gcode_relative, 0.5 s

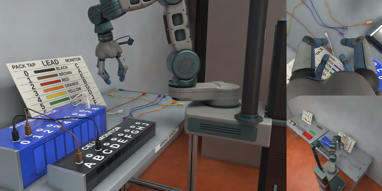R 481 146 192, -1 -28 -96, 11 95 -28, 58, tips 0 -39 158, 39 0 158, 0 38 157, -38 0 158. Base. Camera -119 1043 360, 45 -87 -23, -89 -46 -1

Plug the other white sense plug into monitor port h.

G91 G1 X26.6 Y-67.7 Z-68.7 A-10.8 B20.0 C15.2 S58.4
